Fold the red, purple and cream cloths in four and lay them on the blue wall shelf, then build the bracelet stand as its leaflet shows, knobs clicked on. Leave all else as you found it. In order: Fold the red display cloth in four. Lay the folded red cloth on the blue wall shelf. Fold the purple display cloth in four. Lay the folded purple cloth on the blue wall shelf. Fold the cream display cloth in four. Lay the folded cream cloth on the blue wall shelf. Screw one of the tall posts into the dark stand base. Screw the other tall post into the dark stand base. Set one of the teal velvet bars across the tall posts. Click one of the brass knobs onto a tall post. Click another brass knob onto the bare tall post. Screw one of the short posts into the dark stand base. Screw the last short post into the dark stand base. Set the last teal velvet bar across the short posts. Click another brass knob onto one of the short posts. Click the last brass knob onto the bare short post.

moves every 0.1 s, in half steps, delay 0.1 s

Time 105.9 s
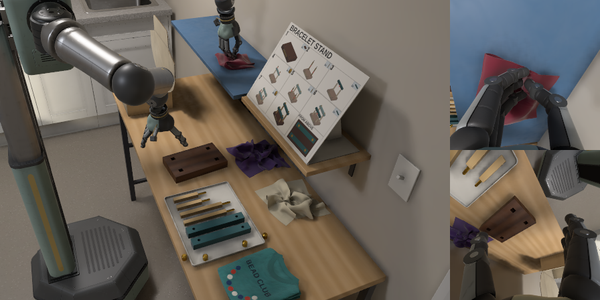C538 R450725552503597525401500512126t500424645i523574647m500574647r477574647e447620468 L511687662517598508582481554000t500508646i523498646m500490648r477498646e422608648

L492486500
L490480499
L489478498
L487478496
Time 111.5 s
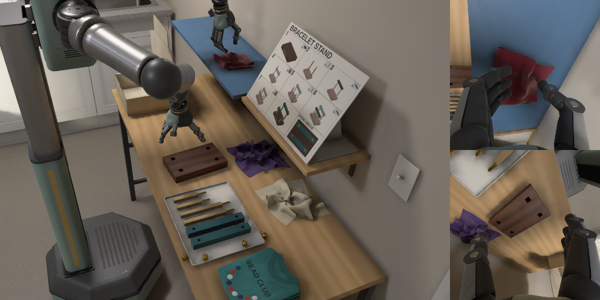C538 R466725560503597525401500512126t500424645i523574647m500574647r477574647e463620476 L507676659522597510581476554045t500532645i523470647m500470647r477470647e426590682

L496498504497500500500
L493494510494502500500
L491492519489504498500
L489492526483506498500
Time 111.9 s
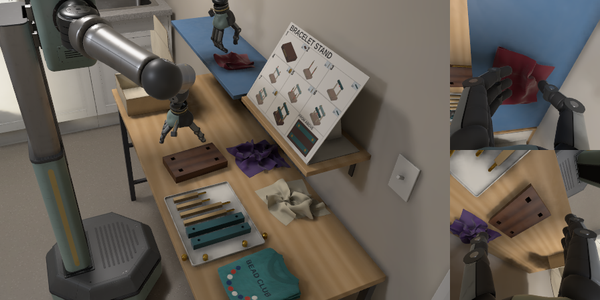C538 R466726560503597525401500512126t500424645i523574647m500574647r477574647e463620476 L507676660521597508581478554045t500532645i523470647m500470647r477470647e425590683

L487492532477506498500
L487492537472508498500
L487494537470510499500
L488496536469510498500
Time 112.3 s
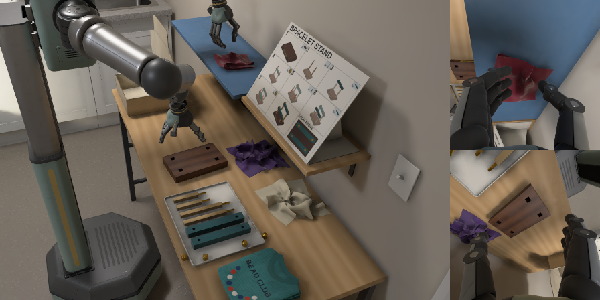C538 R466725560503597525401500511126t500424645i523574647m500574647r477574647e463620476 L505675666523597491584485553045t500532645i523470647m500470647r477470647e418592695

L488498533470508497500
L487502532472508495500
L487506529471510492500
L488508527470510491500
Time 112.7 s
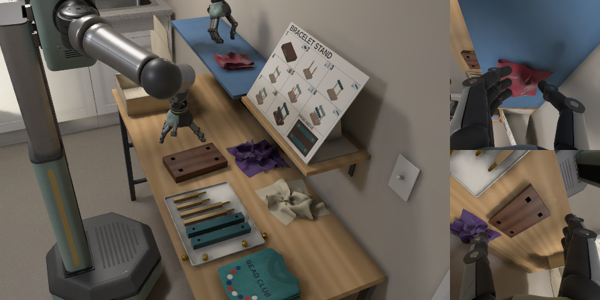C538 R466725560503597525401500512126t500424645i523574647m500574647r477574647e463620476 L503675672524592469587494549045t500532645i523470647m500470647r477470647e411597704

L489514526471510492500
L489516526471510492500
L491516519477508492500
L492514514481506493500
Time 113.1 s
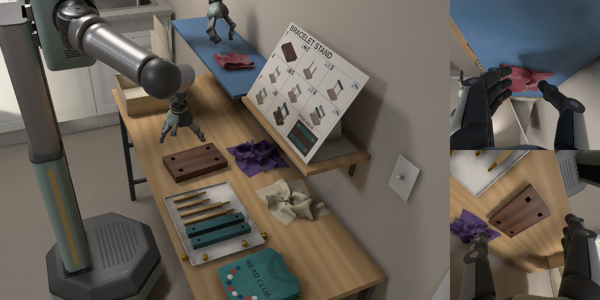C538 R466725560503597525401500512126t500424645i523574647m500574647r477574647e463620476 L501677678526581448590499543045t500532645i523470647m500470647r477470647e406604710

L495508509487504496500
L496504504491504497500
hold
hold
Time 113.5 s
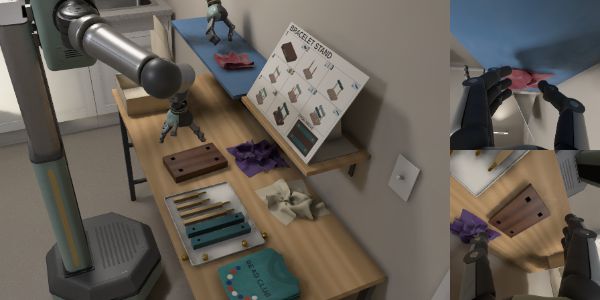C538 R466725560503597525401500512126t500424645i523574647m500574647r477574647e463620476 L500679680527575439592500540045t500532645i523470647m500470647r477470647e405608711

hold
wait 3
L497498497
hold
hold
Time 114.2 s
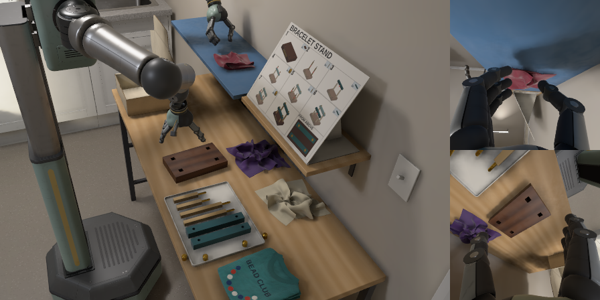C538 R466725560503597525401500512126t500424645i523574647m500574647r477574647e463620476 L500679680526574439592500540045t500532645i523470647m500470647r477470647e405609711

hold
Lt500502501i500496501m500498501r500496501
Lt500513504i500483502m500487503r500483502
Lt500525504i500458499m500472503r500458500
Lt500534501i500445490m500463500r500445490
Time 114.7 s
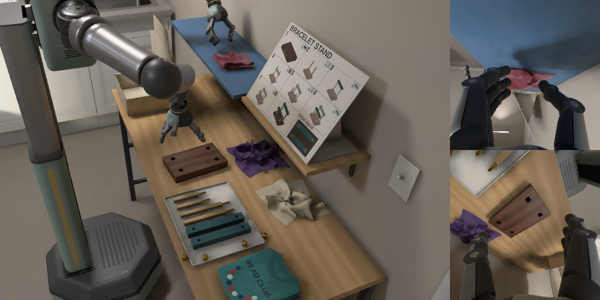C538 R466725560503597525401500512126t500424645i523574647m500574647r477574647e463620476 L500679679526574439592500540052t500535646i523464648m500466648r477464648e405609711

Lt500531498i500453485m500469497r500453485
Lt500521496i500468483
Lt500513496r500487491
Li500491493m500498499r500490492
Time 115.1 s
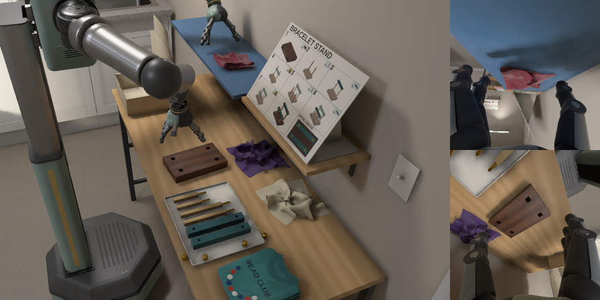C538 R466725560503597525401500512126t500424645i523574647m500574647r477574647e463620476 L500680679526574439592500540123t500569648i523407636m500428648r477408637e405609711

hold
Ri500501499r500501499
Ri500509495r500509496 Li500499499
Ri500514493r500517491 Lr500499499
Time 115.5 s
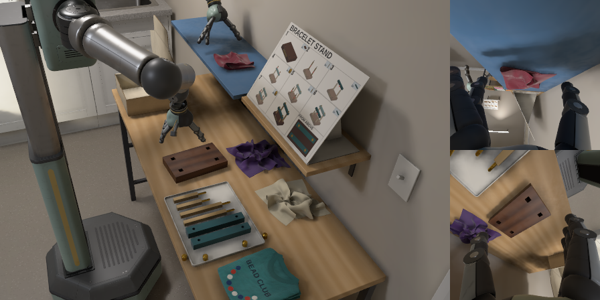C538 R466725560503597525401500512126t500424645i523574647m500574647r477574647e463620476 L500680679526574439592500540126t500575645i523398630m500426647r477399630e405609711

Ri500522487r500522487
Ri500517489r500517489
Ri500513491r500512491
Ri500508493r500507494
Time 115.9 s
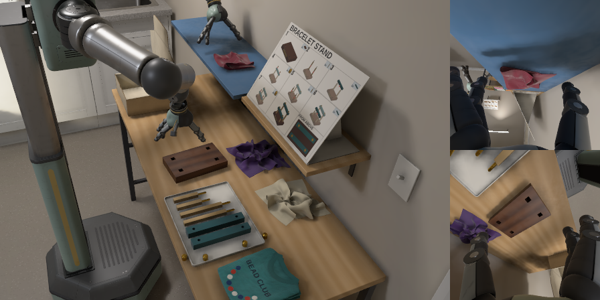C538 R466725560503597525401500512126t500424645i523594636m500574647r477595635e463620476 L500679679526574439592500540126t500576645i523398629m500426647r477398629e405609711

Ri500505496
hold
R497496500500502500500t500504500m500496500 Lt500496500m500503500
R497492500500504500500t500507500m500493500 Lt500493500m500507500
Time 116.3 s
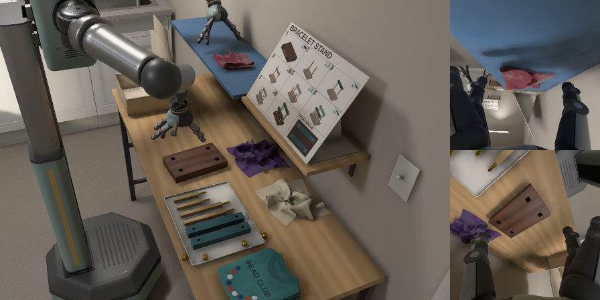C538 R466725560503597525401500512126t500424645i523603629m500574647r477602629e463620476 L500679679526574439592500540126t500576645i523398629m500426647r477398629e405609711

R497482503500508503500t500509499m500491499 Lt500490500m500509500
R497472503500514506500t500510499m500490499 Lt500489500m500510500
R497462506500522506500t500509499m500490499 Lt500491500m500510500
R497454509499528507500t500508500m500490500 Lt500492499m500510499
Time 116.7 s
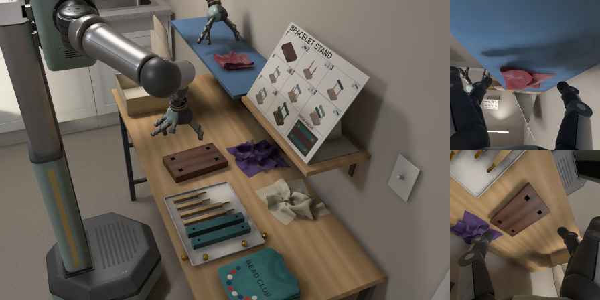C538 R466722560502597526402497518111t500434645i523603629m500563647r477602629e463619475 L500679679526574439592500540112t500566645i523398629m500436647r477398629e405609711

R498448511500530508500t500507500m500490500 Lt500494499m500510499
R499446513499532510500t500506500m500489500 Lt500494500m500510500
R500446514499532510500t500507499m500488500 Lt500493500m500510500
R501448517500532508500t500507499m500488500 Lt500492500m500511500
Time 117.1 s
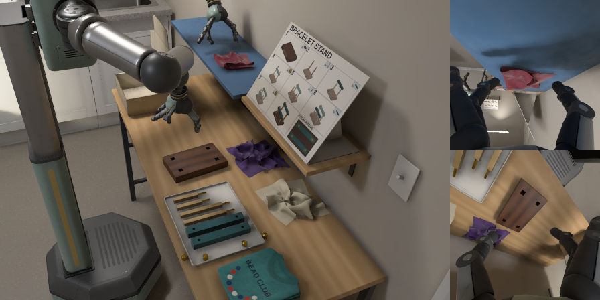C538 R466711563502597525408491539090t500443645i523603629m500551646r477602629e463615476 L500679679526574439592500540091t500557645i523398629m500449647r477398629e405609711

R502450518500532508500t500508499m500488500 Lt500492500m500512500
R503450520502534510500t500508500m500489500e513472521 Lt500491500m500512500
R503452520500532511500t500509500m500489500 Lt500492500m500512500
R502454521499532510500t500509500m500488500 Lt500491500m500512500
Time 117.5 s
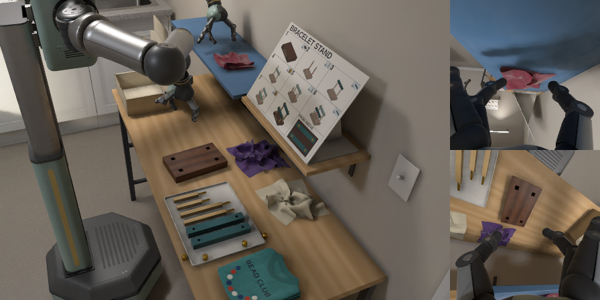C538 R467701567501597525421485560068t500451645i523603629m500537646r477602629e465610478 L500680679526574439592500540069t500549645i523398629m500462647r477398629e405609711

R504456523500532508500t500509500m500488500 Lt500491500m500505500
R505456524500532508500t500510500m500495500 Lt500491500m500505500
R505458524502532510500t500511500m500495500 Lt500490500
R505458524502534510500t500512500 Lt500489500
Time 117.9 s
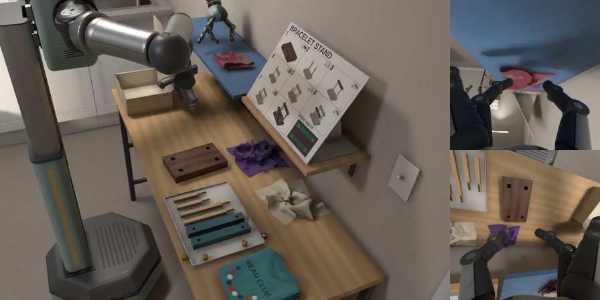C538 R468691572500597525439480577046t500461645i523603629m500524647r477602629e468605482 L500680679526574439592500540050t500540645i523398629m500472647r477398629e405609711

R505460524500532511500t500512500 Lt500499499m500503499
R506460525500532511500t500501500m500497500 Lt500496499i500502502m500508498r500502502
R505464527503530511500t500505499i500498501m500489497r500498502 Lt500497500i500499500m500501500r500499500
R508462529505530513500t500502500i500499500m500499500r500501500 Lt500495500m500498501
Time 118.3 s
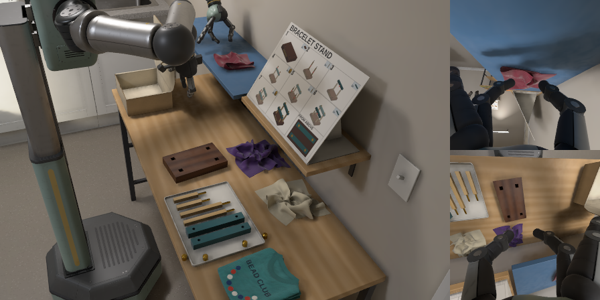C538 R470682577498597526462475589031t500472645i523603629m500521646r477602629e470601486 L500679679526574439592500540039t500533645i523398629m500476646r477398629e405609711

R509460531506530514500t500505500i500501499m500502501 Lt500495500
R511460535506530514500t500504500 Lt500498499i500501500m500502499r500501500
R512462536505530513500t500504499i500500501m500496498r500499501e511480524 Lt500498500i500499499m500499500r500499499
R515462539503530514500t500502500i500500501m500501500r500501499 Li500498498r500498498
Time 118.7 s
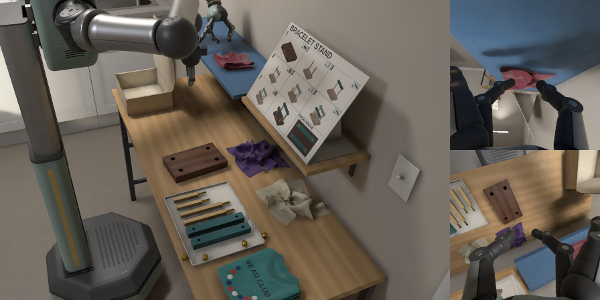C538 R472674584494595530485469594027t500475645i523603629m500520647r477602630e472599489 L500679679526574439592500540035t500528645i523399630m500476646r477399631e405609711

R515462542505528515500
R517464543506530514500
R517468543506530514500
R518468545506530514500m500501500
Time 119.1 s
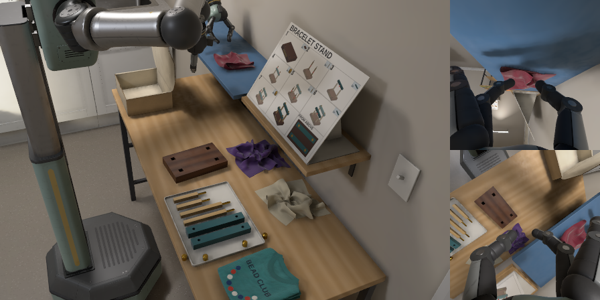C538 R476666593491593535510466594025t500477645i523602630m500520646r477601630e474595495 L500680680526574439592500540035t500527645i523400631m500475647r477400631e405609711

R520472546506530514500
R520476546506530514500
R521480547505530513500
R523482549505530513500
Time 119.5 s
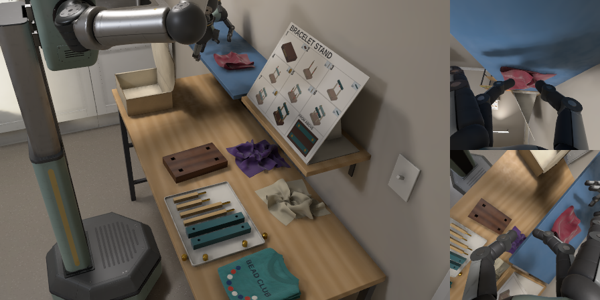C538 R481661604489591541535465587026t500477645i523602629m500521647r477601630e477594501 L500680679526574439592500540035t500527645i523400631m500475647r477400631e405609711

R524488547506528514500e512500536
R524494547505528515500e512500536
R527498550503526517500
R531502551502522518500
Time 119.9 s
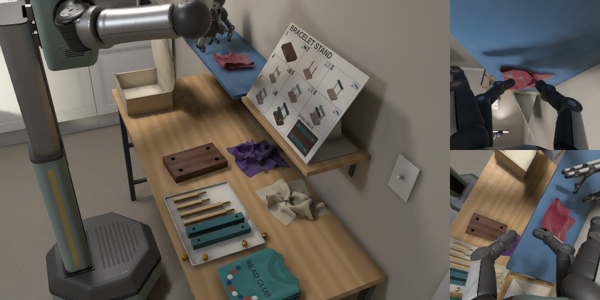C538 R487658615488588546556468576026t500477645i523602629m500521647r477601630e479594508 L500680680526574439592500540035t500527645i523400631m500475647r477400631e405609711

R537504554502520518500
R539508558502522518500
R540508560503522520500
R543510560503522520500
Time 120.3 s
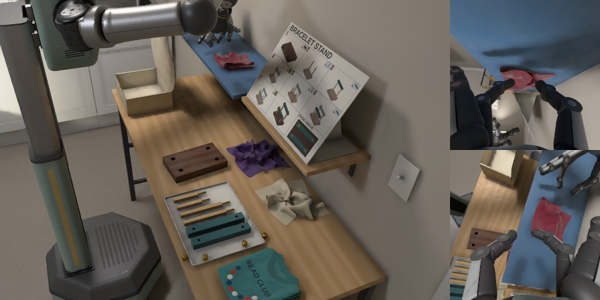C538 R495659627483586549572477565026t500477645i523602629m500521647r477601630e483596520 L500680680526574439592500540035t500527645i523400631m500475647r477400631e405609711

R541512558502520518500
R539512558502520518500
R536516556502522518500e502514568
R531516551502522518500
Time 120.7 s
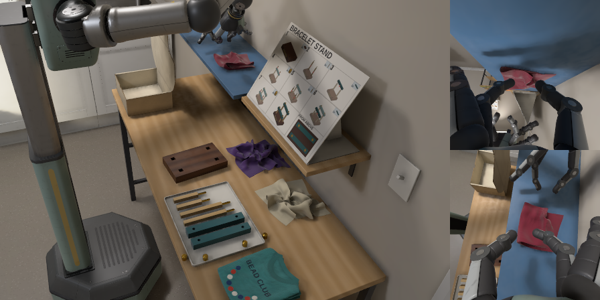C538 R504663640478582553584489553026t500477645i523602629m500521647r477601630e485600535 L500680680526574439592500540035t500527645i523400631m500475647r477400631e405609712

R527522547502518516500
R524532545505510510500
R518538539506506505500
R511538529503504503500
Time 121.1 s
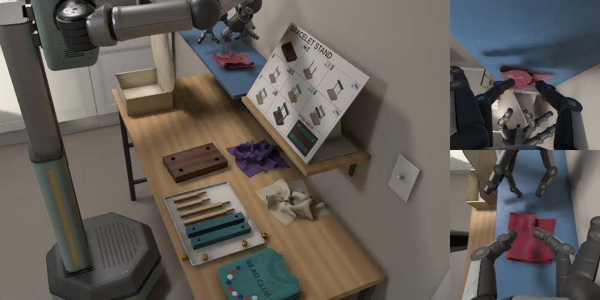C538 R511668652475578557591499542026t500477645i523602629m500521647r477601630e484604548 L500680680526574439592500540035t500527645i523400631m500475647r477400631e405609712

R508530518501502501500
R503518511503502500500
R500508503
hold
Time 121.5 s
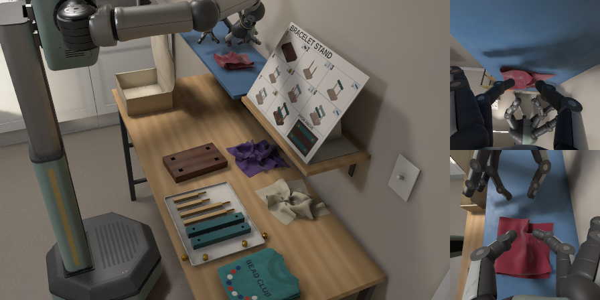C538 R513675657474577559592500540026t500477645i523602629m500521647r477601630e483609555 L500680680526574438592500540035t500527645i523400631m500475647r477400631e405609712

R497500497500500500500
R497498497
hold
hold
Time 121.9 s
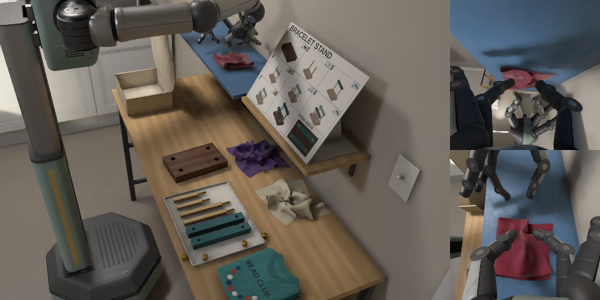C538 R513676657474577559592500540026t500477645i523602629m500521647r477601630e483609555 L500679680526574439592500540035t500527645i523400631m500475647r477400631e405609712

hold
R496498493 L497498494
hold
L498498496
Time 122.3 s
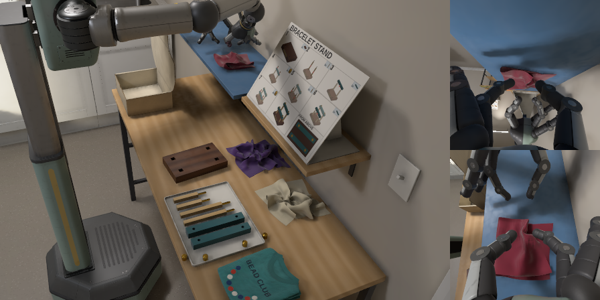C538 R513676657475577559592500540026t500477645i523602629m500521647r477601630e483609555 L500680680526574438592500540035t500527645i523400631m500475647r477400631e405609712

hold
hold
hold
R496500499
R494504500
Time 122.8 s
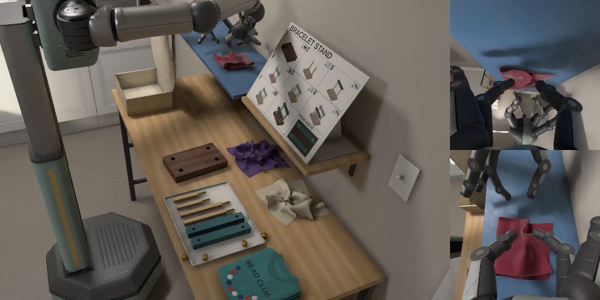C538 R513676657474577559592500540026t500477645i523602629m500521647r477601630e483609554 L500680680526574438592500540035t500527645i523400631m500475647r477400631e405609711

R493508502
R492512503
R490514505
R490516505
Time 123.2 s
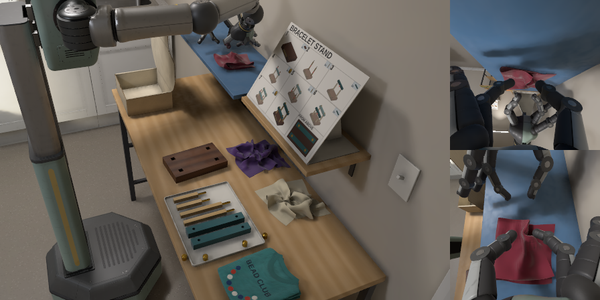C538 R513678658474577559592500540026t500477645i523602629m500521647r477601630e483610555 L500680679526574438592500540035t500527645i523400631m500475647r477400631e405609711

R492516503
R494516500
R496518499
R497518500
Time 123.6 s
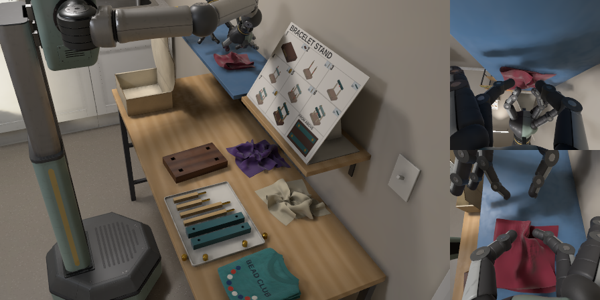C538 R511682659474577559592500540026t500477645i523602629m500521647r477601630e483613556 L500680680526574438592500540035t500527645i523400631m500475647r477400631e405609711

R499516499
R497514497
R497512497
R497506497
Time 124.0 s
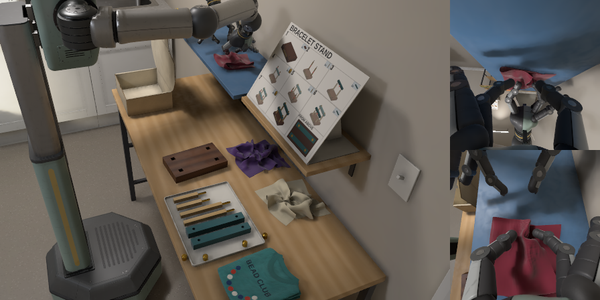C538 R512686660474577559592500540026t500477645i523602629m500521647r477601630e483615557 L500680680526574438592500540035t500527645i523400631m500475647r477400631e405609711

R496502496
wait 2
R497498497
hold
Rt500501500m500498500
Rt500504500m500495500
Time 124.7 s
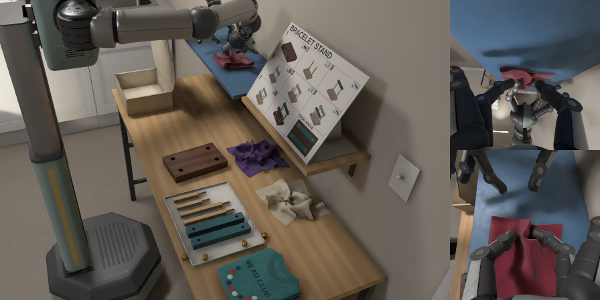C538 R511687660475577559592500540026t500477645i523602629m500521647r477601630e482616557 L500680680526574438592500540035t500527645i523400631m500475647r477400631e405609711

hold
Rt500504500m500495500
Rt500504500m500495500
Rt500504500m500495500
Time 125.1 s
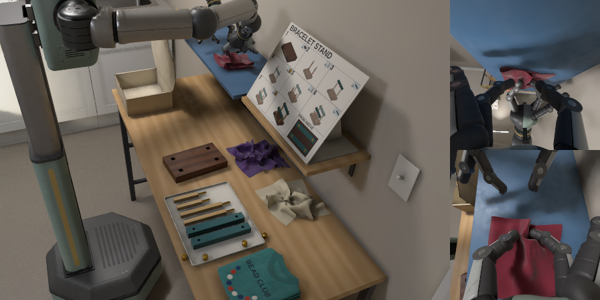C538 R511687660475577559592500540017t500481645i523602629m500515647r477601630e482616557 L500680679526574438592500540035t500527645i523400631m500475647r477400631e405609711

Rt500504500m500495500
Rt500504500m500495500
Rt500504500m500495500
Rt500504500m500495500
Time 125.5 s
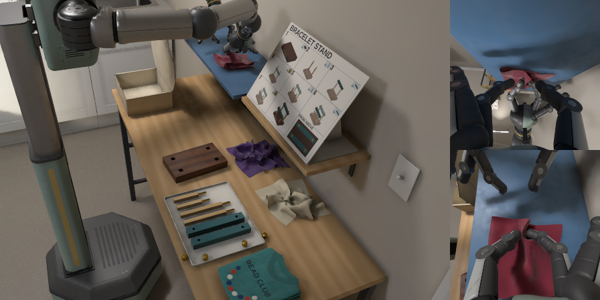C538 R511687660475577559592500540006t500485645i523602629m500510647r477601630e482616557 L500680680526574438592500540035t500527645i523400631m500475647r477400631e405609711

Rt500504500m500495500
Rt500504500m500495500
Rt500504501m500494500
Rt500505500
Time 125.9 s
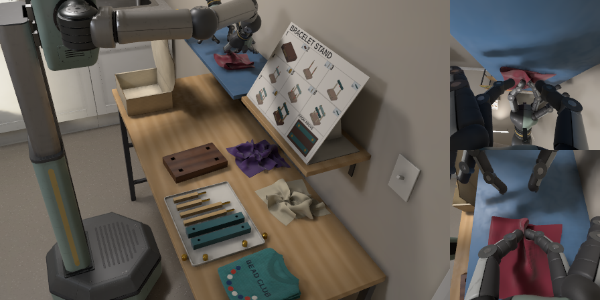C538 R511687660475577559592500540000t500488645i523602629m500506648r477601630e482616557 L500680679526574438592500540035t500527645i523400631m500475647r477400631e405609711

Rt500506500
Rt500505498m500492497r500501499
Rt500509496i500497503m500486494r500499500
Rt500512495i500494505m500481491r500496503
Rt500513494i500494505m500481490r500494505
Ri500494505r500494504
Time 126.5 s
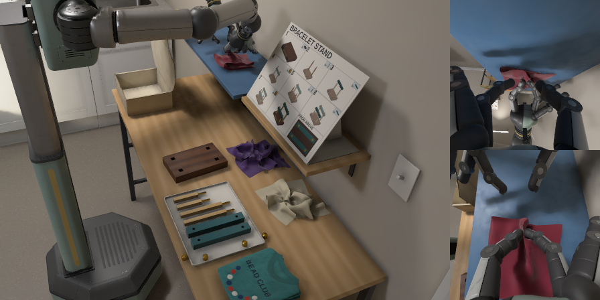C538 R511687660475577559592500540000t500489646i523600631m500506649r477597634e482616557 L500680679526574438592500540035t500527645i523400631m500475647r477400631e405609711

Ri500494505r500496503
Ri500493505m500481491r500497502
Ri500493505
hold
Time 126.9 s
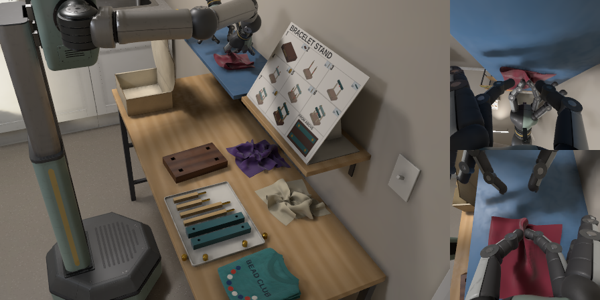C538 R511687660475577559592500540000t500489646i523593637m500506649r477589640e482616557 L500680680526574438592500540035t500527645i523400631m500475647r477400631e405609711

Ri500496503r500501499
Rr500501499
Ri500499500
Ri500501499
